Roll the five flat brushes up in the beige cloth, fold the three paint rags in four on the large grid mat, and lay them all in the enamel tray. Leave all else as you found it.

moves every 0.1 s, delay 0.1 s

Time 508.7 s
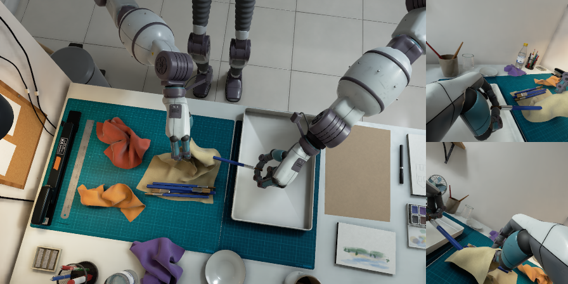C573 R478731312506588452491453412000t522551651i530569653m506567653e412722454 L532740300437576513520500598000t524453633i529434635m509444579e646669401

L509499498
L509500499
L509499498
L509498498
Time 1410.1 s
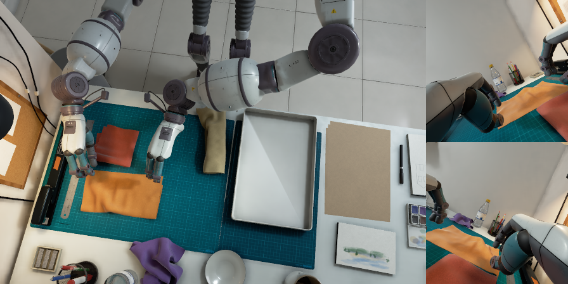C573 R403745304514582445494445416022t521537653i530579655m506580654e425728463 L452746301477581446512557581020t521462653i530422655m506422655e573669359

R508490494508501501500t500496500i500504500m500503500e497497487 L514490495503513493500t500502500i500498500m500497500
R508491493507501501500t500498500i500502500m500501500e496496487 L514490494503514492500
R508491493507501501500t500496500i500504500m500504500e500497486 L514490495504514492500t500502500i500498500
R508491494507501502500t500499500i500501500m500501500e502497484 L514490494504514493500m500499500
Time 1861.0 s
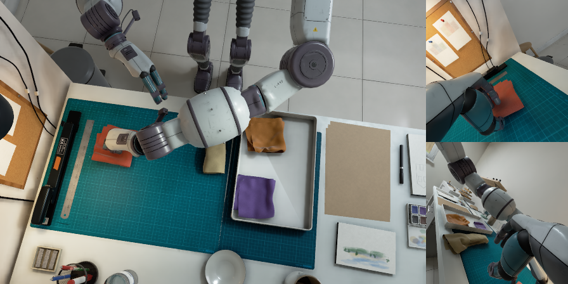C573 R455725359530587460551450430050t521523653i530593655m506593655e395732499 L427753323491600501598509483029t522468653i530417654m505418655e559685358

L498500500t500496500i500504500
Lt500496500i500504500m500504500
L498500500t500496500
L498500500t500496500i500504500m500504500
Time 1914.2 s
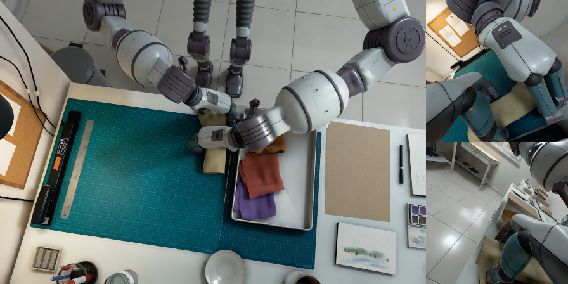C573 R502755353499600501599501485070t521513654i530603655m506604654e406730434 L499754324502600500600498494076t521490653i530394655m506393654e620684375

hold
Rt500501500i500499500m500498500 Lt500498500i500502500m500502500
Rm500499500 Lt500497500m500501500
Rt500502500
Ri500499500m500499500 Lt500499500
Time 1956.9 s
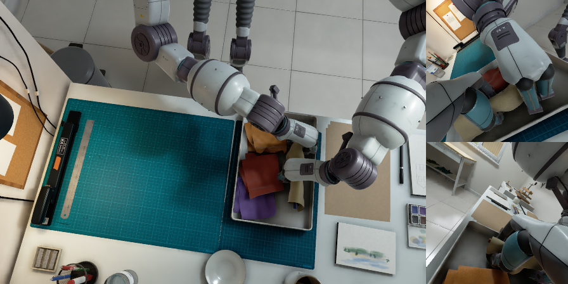C573 R570753325512599496594488468006t522545652i530571654m506572654e452722402 L565752298514599498598486489011t521457652i529427654m506425654e640672385

hold
L501500500
hold
hold
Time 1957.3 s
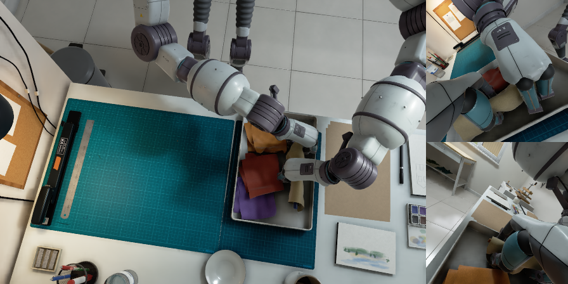C573 R570753325512599496594488468006t522545652i530571654m506572654e452722402 L565752298514599498598486489010t521457652i529427654m506425654e640672385

hold
hold
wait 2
R500501500 L500500500501501501500
hold
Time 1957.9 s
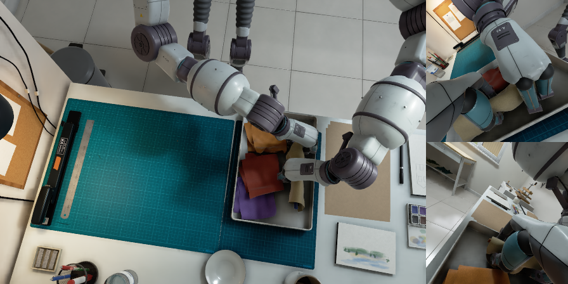C573 R570753325512599496594488468006t522545652i530571654m506572654e452722402 L565752298514599498598486489010t522457652i529427654m506425654e640672385

R500502500500500501500 L500501500500500502500
Rt500497501i500503500m500502500 L500501500
R501502500t500495501i500505500m500504500 L501501500500500502500t500501500i500499500m500499500
Ri500504500m500503500 Lt500503501i500497501m500498501
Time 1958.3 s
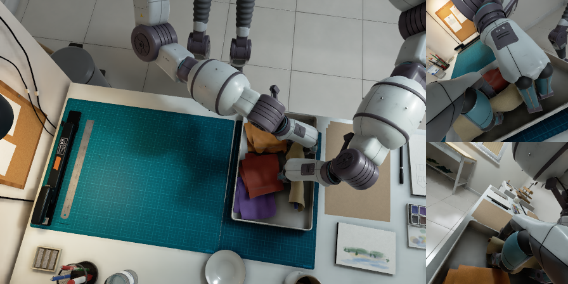C573 R570753325511599496594489468007t522545652i530572654m506573654e452722402 L565752298512599498599488489010t522457652i529427654m506425654e640673385

R500502500501500501500t500492501i500504500m500504500 Lt500507501i500494501m500495501
Rm500502500 Lt500504501i500496501m500498501
R500502500500500500500t500489501i500504500m500504500 L500500500500500501500t500506500i500494500m500496500
Rt500491501i500502500m500502500 Lt500501500i500499500m499500500
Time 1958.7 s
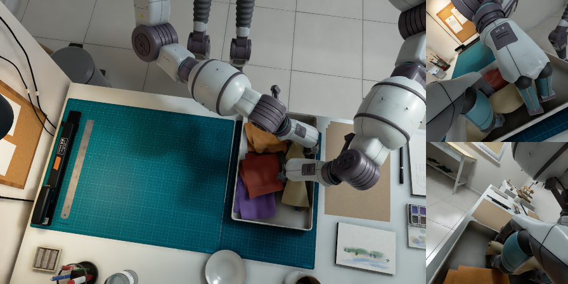C573 R570753325510599497594490468016t522541652i530577654m506578654e452721401 L565752298511599498599489488021t521463653i530422655m506421655e640673386

Rt500488501i500504500m500504500 Lt500503500i500497500m500497500
Rm500502500 Lt500501500i500500499m500499500
Rt500489501i500504500m500504500 Lt500504500i500496500m500496500
Rt500491501 Lt500501500i500499500m500499500
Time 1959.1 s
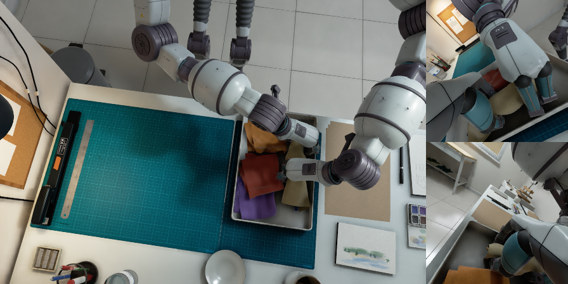C573 R570753325510599496594489468028t521533653i530581654m506581654e452721401 L565752298510600498599490489026t521465653i530419654m506419655e641673386

Rt500490501i500504500m500504500 Lt500503500i500497500m500496500
Rt500491501 Lt500501500i500499500m500499500
Rt500490501i500504500m500503500 L500500500501500501500t500504500i500496500m500496500
Rm500503500 Lt500501500i500499500m500499500
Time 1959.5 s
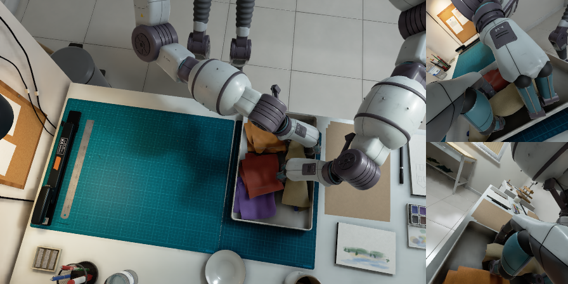C573 R570753325510599496594490468037t521528653i530585654m506585654e452721401 L565752298510600498599490489031t521468653i530416655m506416655e641673386

R499504500t501491501i500503500m500503500 Lt500504500i500496500m500496500
Ri500503500m500503500 Lt500501500i500499500m500499500
Rt501492500i500503500m500503500 Lt500504500i500496500m500496500
Rt501493500 Lt501504500i500496500m500496500
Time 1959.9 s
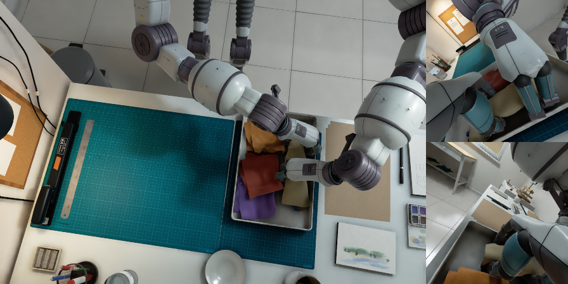C573 R570753325509599496594490468046t521523654i530589654m506589654e452721401 L565752298509600499599491488038t521471653i530413655m506413655e640673386

hold
Rt501496500
Rt501498500 Lt500501500
Rt501499501
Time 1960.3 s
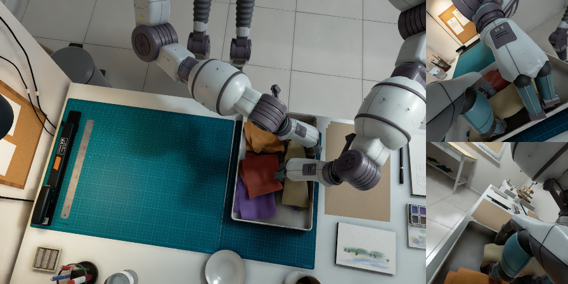C573 R570753325509599496594490468050t521520653i530591654m506591654e452721401 L565752298509600499599491488045t522474653i530409655m506409655e640673386

hold
R500503500t501503500i500499500m500499500 L500499499
R500501500t500504500i500498500 L500497499
R500497500m500498500 L500494499
R500494501t500503500i500498500 L500492500e504493500
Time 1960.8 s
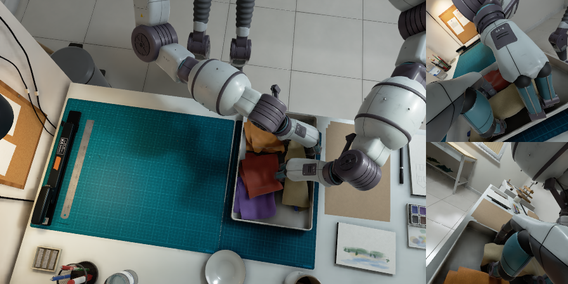C573 R570753325509600496594490468046t521524653i530589654m506590654e452721401 L565751298509600499599491488045t522475653i530409655m506409655e640673386

R500491501t500502500m500498500 L500491500
R500491501 L501491500
R500490499i500499500 L501491500
R500491500m500499500 L501492500
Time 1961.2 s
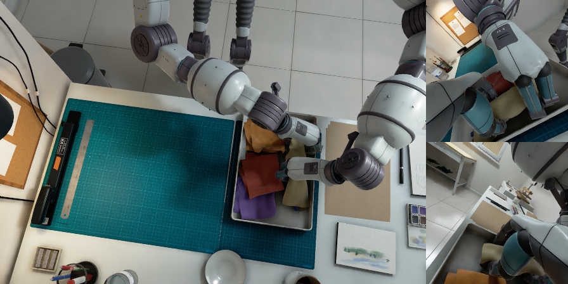C573 R570749325510599496594489468042t522526653i530588654m506588654e452721400 L565748298509600499599491488045t522475653i530409655m506409655e642671385

R500490500 L500491500t500501500i500499500m500499500
R499485501t500499500i500501500m500501500 L500485499t500503500i500497500m500497500
R498479502i500502500m500502500 L500479498t500501500i500499500m500499500
R498476503t500496500i500506500m500506500 L501476496t500504500i500497500m500496500
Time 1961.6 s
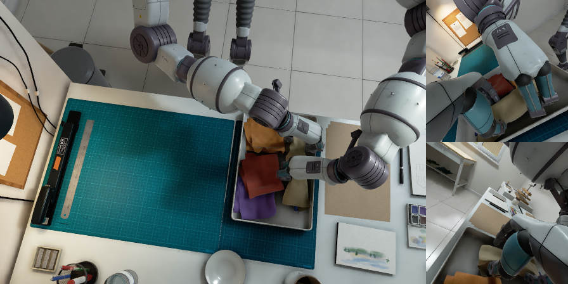C573 R570745325510599496594489468041t522526653i530587654m506588654e451720399 L565744298509600499599491488047t522476653i530408655m506408655e642669386

R498476503t500499500i500503500m500503500 L501476496t500501500i500499500m500499500
R498477504t500497500i500505500m500505500 L501477496t500505500i500496500m500496500
R498478503t500494500i500506500m500506500 L501478497t500504500i500496500m500496500e502489498
R498486502m500506500 L501486498t500504500
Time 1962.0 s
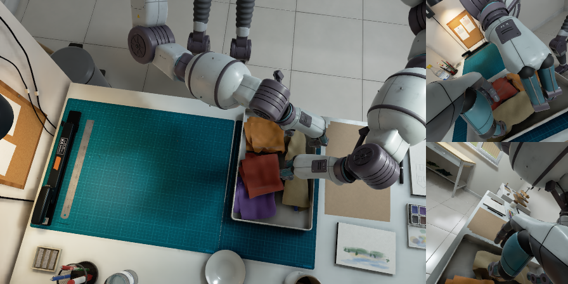C573 R569735327510599496594489468048t521523653i530592654m506592654e451718397 L566734296509600499599491488053t521478653i530405655m506405655e643666385

hold
L500501500
hold
hold
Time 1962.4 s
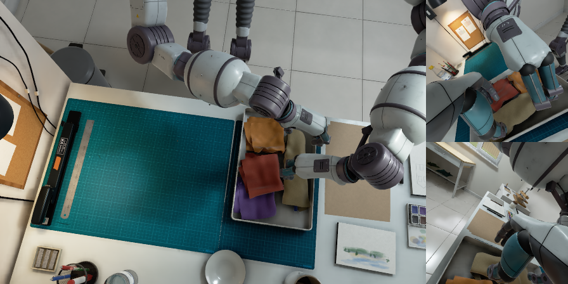C573 R568732327510599496594489468059t521518653i530598654m506598654e450717396 L566730296509600499599491488060t521482653i530402655m506401655e643664384

hold
hold
hold
hold
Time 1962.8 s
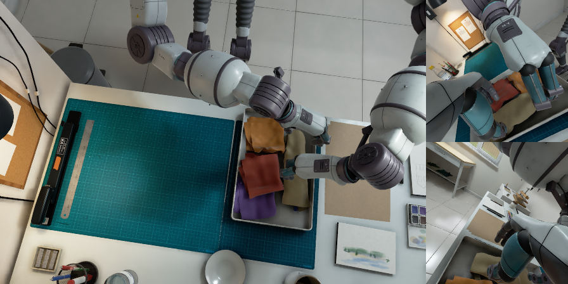C573 R569731327510599496594489468060t521518653i530598654m506598654e450716396 L566730296509600499599491488060t521482653i530402655m506401655e643664384

hold
hold
hold
hold
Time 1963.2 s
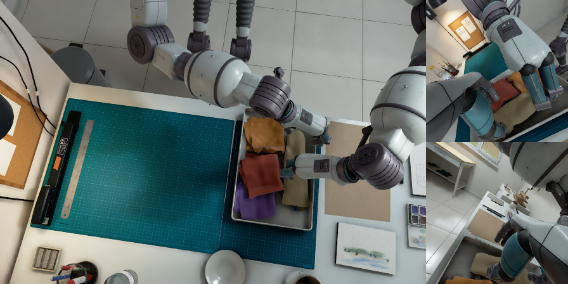C573 R569731327510599496594489468060t521518653i530598654m506598654e450716396 L566730296509600499599491488060t521482653i530402655m506401655e643664384

hold
R491495503500502500500 L495503488500500504500
R481490506500504499500i500501500 L491506476501500509500m500501500
R475488506500505499500t500496500i500504500m500504500 L488508469501500511500
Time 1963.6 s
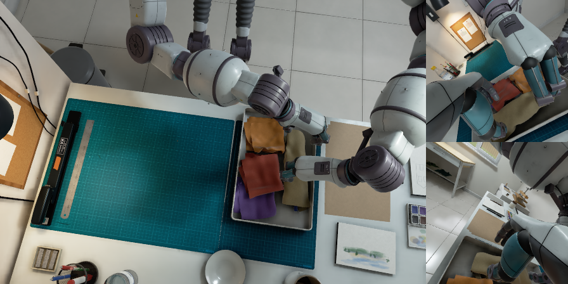C573 R566730328510599496594489467060t521518653i530598654m506598654e449717396 L565730293505600499599495488060t521482653i530402655m506401655e642665384

R475488506500504499500t500499500i500501500m500501500 L488508468501500510500
R476488507500504499500t500497500i500504500m500503500 L489508469501499509500
R477488508500505499500t500499500i500501500m500501500 L490508470501499510500t500499500i500501500e471509481
R477488507500505499500t500495500i500505500m500505500 L490508470500500510500
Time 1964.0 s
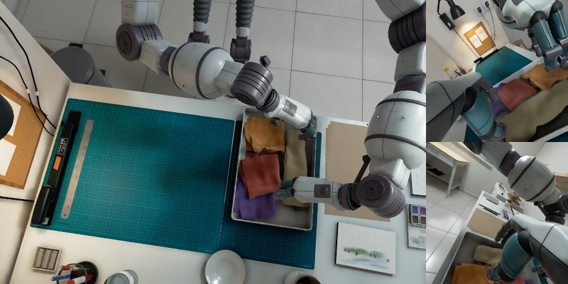C573 R556725331512599495591487460065t521515653i530601654m506601654e441719400 L559734280490599502599510489060t521482653i530402655m506402655e631671376

R475488506499505499500t500499500i500501500m500501500 L490508471500500510500
R471489507500506499500t500496500i500504500m500504500 L492511478501500510500
R467491508500508500500t500499500i500501500m500501500e469498509 L495513485501500510500
R466491509501509500500t500495500i500504500m500504500e467496509 L498515490500500511500
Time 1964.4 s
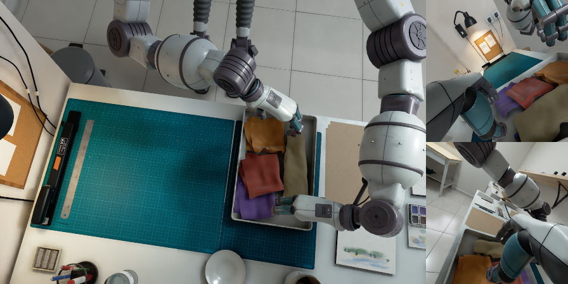C573 R545720333513599493587485453072t521512653i530604654m506604654e432721404 L555737270474597504596526489059t521482653i530403655m506402655e617674368

R465491509500510501500t500499500i500501500m500501500 L498515492500500511500
R467494509501509500500t500496500i500504500m500504500 L499515495501499507500
R468495507500508500500t500499500i500501500m500501500 L499513498
R468496506500507501500t500495500i500505500m500505500 L500512499
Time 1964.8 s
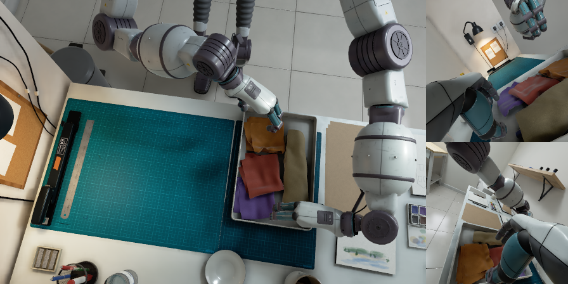C573 R531717337512599491580485441078t521509653i530607654m506608654e420721409 L554743267462592504592538490059t521482653i530403655m506402655e606678364

R469496508500507501500t500498500i500501500m500501500 L500512500
R469496507501507500500t500495500i500504500m500504500 L500512500
R471497507501507500500t500494500i500506500m500506500 L501511500
R482498504t500492500i500508500m500508500 L500507500
